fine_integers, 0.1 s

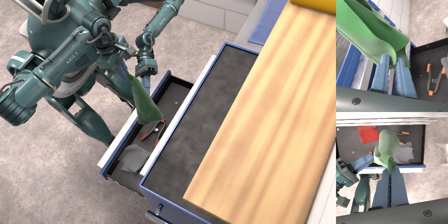R 379 -99 609, 17 0 -98, 20 -98 4, 2. L 367 -24 397, 45 -82 -37, -63 1 -77, 10. Base. Camera 886 -516 1417, -34 38 -86, 86 49 -12
37911,-9866,60945,30933,3233,2695,188,36714,-2387,39678,13224,-21941,17350,1005,0,0,0

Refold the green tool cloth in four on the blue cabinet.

37912,-9867,60951,30931,3251,2698,5,36718,-2388,39675,13233,-21941,17339,31,-2,0,-1
